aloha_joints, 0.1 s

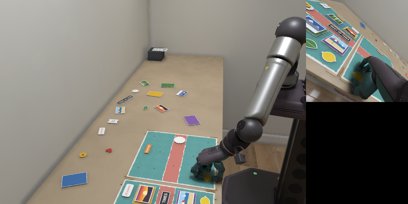R joints -87 57 -12 81 -42 39 106, 271 554 778, 0 0 -100, 99 14 0, 14, tips 17 26 107, 17 66 108, 6 45 63, -10 43 56, -22 41 51. Torso joints 634. Base. Camera 169 1287 1439, 33 -83 -45, -93 -37 -2
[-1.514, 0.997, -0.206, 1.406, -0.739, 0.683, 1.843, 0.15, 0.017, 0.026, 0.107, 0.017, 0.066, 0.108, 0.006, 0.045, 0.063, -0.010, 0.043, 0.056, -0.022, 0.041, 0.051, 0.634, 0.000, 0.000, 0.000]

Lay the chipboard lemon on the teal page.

[-1.514, 0.998, -0.207, 1.406, -0.740, 0.681, 1.845, 0.18, 0.017, 0.023, 0.107, 0.017, 0.069, 0.108, 0.006, 0.045, 0.062, -0.010, 0.042, 0.056, -0.022, 0.041, 0.051, 0.634, 0.000, 0.000, 0.000]
